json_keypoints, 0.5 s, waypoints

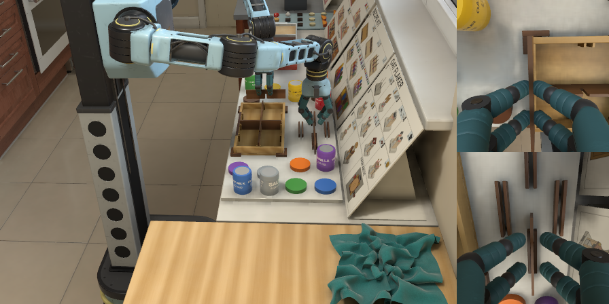R 550 -39 842, 0 0 -100, 100 -1 0, 13, tips 19 -15 131, 19 15 131, -19 15 131, -19 -15 131. L 390 136 845, 0 2 -100, -3 -100 -2, 0, tips 19 5 131, 19 -8 131, -19 -8 131, -19 7 131. Base. Camera 480 -1524 1673, -11 84 -54, 99 10 -5
{"right": {"points": [549.3, -38.5, 962.3, 532.8, -38.6, 842.2, 566.3, -38.8, 842.3], "thumb": [18.6, -14.8, 130.6], "index": [18.6, 14.9, 131.0], "middle": [-18.6, 15.0, 130.9], "ring": [-18.6, -15.2, 131.0]}, "left": {"points": [390.0, 133.8, 964.7, 390.0, 125.9, 844.5, 390.6, 145.9, 844.8], "thumb": [18.6, 5.5, 130.6], "index": [18.6, -8.5, 130.8], "middle": [-18.6, -7.6, 130.7], "ring": [-18.6, 6.6, 130.6]}, "base": [0.0, 0.0, 0.000]}

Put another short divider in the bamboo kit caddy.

{"right": {"points": [549.1, -38.9, 962.3, 532.3, -38.9, 842.3, 566.2, -39.0, 842.4], "thumb": [18.5, -14.7, 130.6], "index": [18.6, 14.3, 131.1], "middle": [-18.6, 14.3, 130.9], "ring": [-18.6, -15.6, 131.0]}, "left": {"points": [389.7, 131.4, 941.0, 389.6, 125.1, 820.8, 390.0, 145.1, 821.4], "thumb": [18.6, -10.2, 122.3], "index": [18.6, 14.6, 117.8], "middle": [-18.6, 14.0, 117.8], "ring": [-18.6, -14.4, 118.2]}, "base": [-0.1, 0.1, 0.000]}
